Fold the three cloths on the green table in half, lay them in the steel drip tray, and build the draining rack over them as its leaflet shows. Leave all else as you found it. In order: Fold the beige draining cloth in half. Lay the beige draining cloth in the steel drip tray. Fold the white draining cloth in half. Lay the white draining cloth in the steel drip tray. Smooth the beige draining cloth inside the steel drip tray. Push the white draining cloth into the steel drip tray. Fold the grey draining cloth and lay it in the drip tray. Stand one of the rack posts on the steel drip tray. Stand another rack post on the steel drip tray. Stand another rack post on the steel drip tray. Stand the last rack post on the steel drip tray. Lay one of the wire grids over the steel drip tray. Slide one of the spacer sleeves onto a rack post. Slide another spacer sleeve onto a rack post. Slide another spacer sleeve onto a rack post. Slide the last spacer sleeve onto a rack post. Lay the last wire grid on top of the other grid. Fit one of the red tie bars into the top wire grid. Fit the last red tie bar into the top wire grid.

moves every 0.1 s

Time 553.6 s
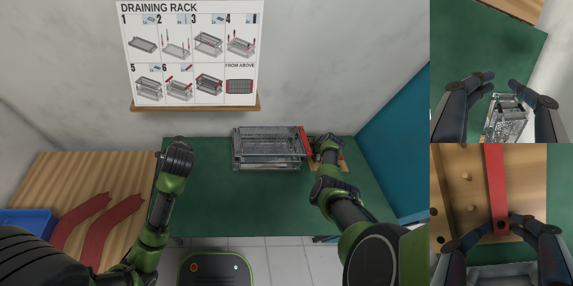C555 R638722384520598500497501400032t500475645i512524646m488525646e586634297 L471663345495596526483474595022t500520645i512481646m488481646e447657245 E500555

Rt500505500i500496500
Rt500504500i500496500m500496500
Rt500504500i500496500m500496500
Rt500505500i500496500
Rt500499500i500501500m500496500
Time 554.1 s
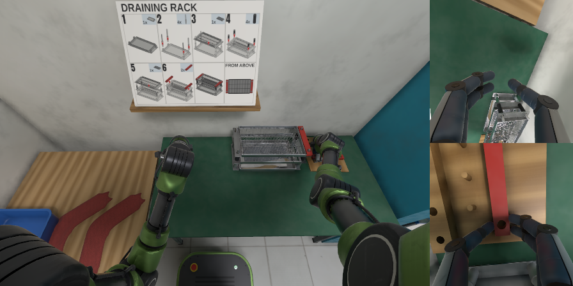C555 R638722385520598500497501400024t500480646i512520647m488522646e587634297 L471663345495596526483474595022t500520645i512481646m488481646e447657245 E500555

Rt500499500m500496501
hold
Rm500495500
Rm500494500
hold
Rt500505498i500497499m500496499
Rt500514495i500490497m500490497
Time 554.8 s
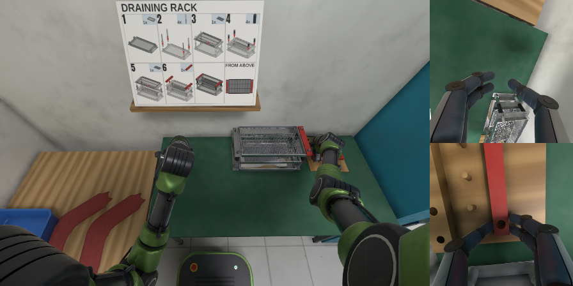C555 R638721385520598500497500400024t500479646i512521646m488520647e587634297 L471663345495596526483474595022t500520645i512481646m488481646e447657245 E500555

Rt500522490i500484494m500484493
Rt500522490i500483494m500481493
Ri500482494
Rm500481493
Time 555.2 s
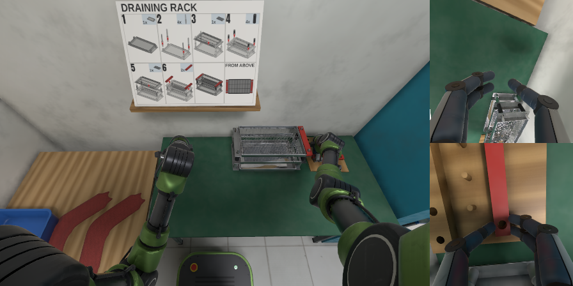C555 R638722384520598500497500400020t500483644i512520646m488520646e586634297 L471663345495596526483474595022t500520645i512481646m488481646e447657245 E500555

Rt500520492
hold
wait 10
R499499499
R499498499
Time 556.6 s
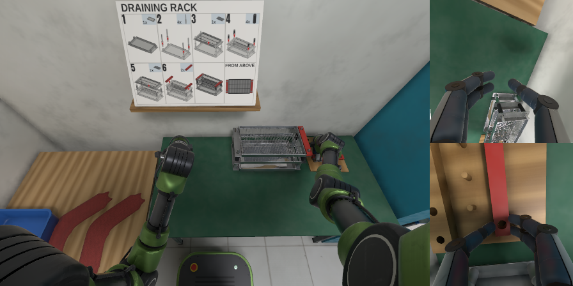C555 R638722384521598500497501400020t500482644i512520646m488520646e586635297 L471663345495596526483474595022t500520645i512481646m488481646e447657245 E500555

R499497499
R499495499t500517493i500484494m500483494
R499493499t500513495i500487495m500486495
R499492498
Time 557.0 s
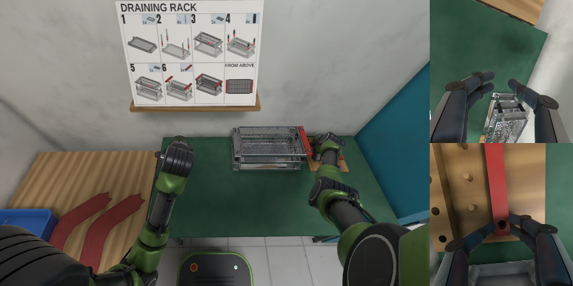C555 R637720384520598500497501400020t500482644i512519646m488519646e586635296 L471663344495596526483474595022t500520645i512481646m488481646e447657244 E500555

R499492499
R499492499
R499493499
R499494499
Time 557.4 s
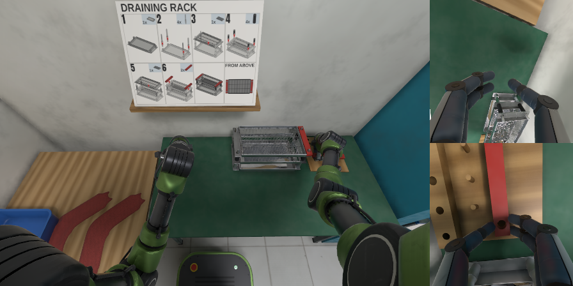C555 R637718384520598500497501400020t500482644i512519646m488519646e585636295 L471663344495596526483474595022t500520645i512481646m488481646e447657244 E500555

hold
hold
hold
R499498499
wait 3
R499495499
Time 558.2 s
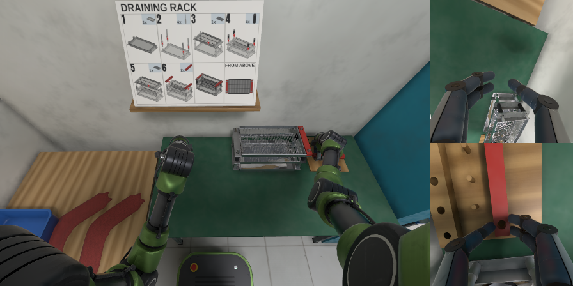C555 R637718384520598500497501400020t500482644i512519646m488519646e585637294 L471663344495596526483474595022t500520645i512481646m488481646e447657244 E500555

R499491499
R499486499
R499482499
R499477499
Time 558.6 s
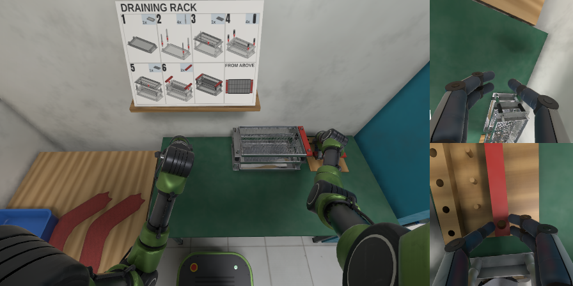C555 R637714384520598500497501400020t500482644i512519646m488519646e584638293 L471663344495596526483474595022t500520645i512481646m488481646e447657244 E500555

R499474499
R499470498
R500467497500498500500
R501463495500496500500
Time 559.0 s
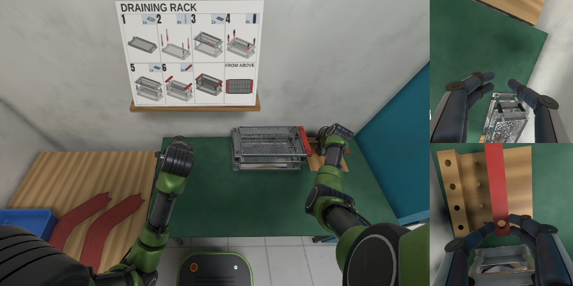C555 R637707384521598500497501400020t500482644i512519646m488519646e583639291 L471663344495596526483474595022t500520645i512481646m488481646e447657244 E500555

R501460493500494500500
R502457491500491500500
R501457490500488500500i500486495
R498457489500483500500t500516494i500484494m500484494
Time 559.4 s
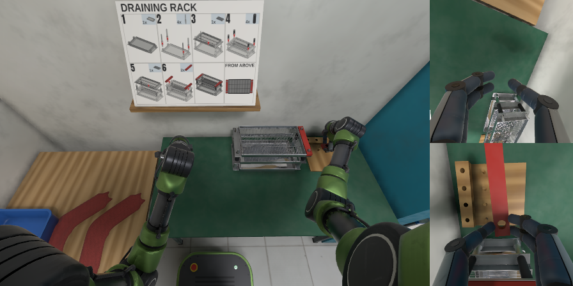C555 R638692382520598503507501400020t500482644i512519646m488519646e583641288 L471663344495596526483474595022t500520645i512481646m488481646e447657244 E500555

R493458489500479500500t500518493i500483493m500482494
R483459487499475500500t500520492i500482492m500481493
R473461486499471500500m500482493
R463469485499469500500i500482493
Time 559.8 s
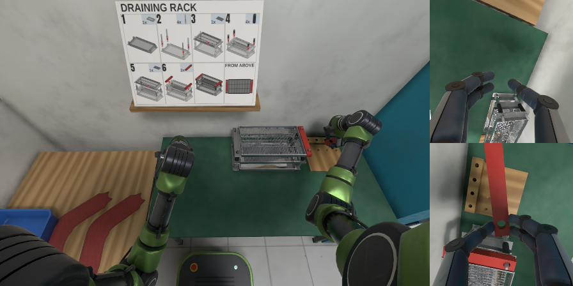C555 R635679379520598507530501405020t500482644i512519646m488519646e583642286 L471663344495596526483474595022t500520645i512481646m488481646e447657244 E500555

R458478485500468500500
R453487487500468501500
R450493489499469501500
R445496491499471501500
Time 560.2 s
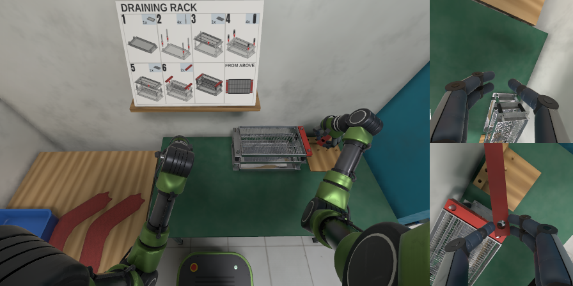C555 R619672374515598514566501425020t500482644i512519646m488519646e580645282 L471663345495596526483474595022t500520645i512481646m488481646e447657244 E500555

R442498492499473501500
R439499493500475501500
R438500493500477501500
R439499493500479500500
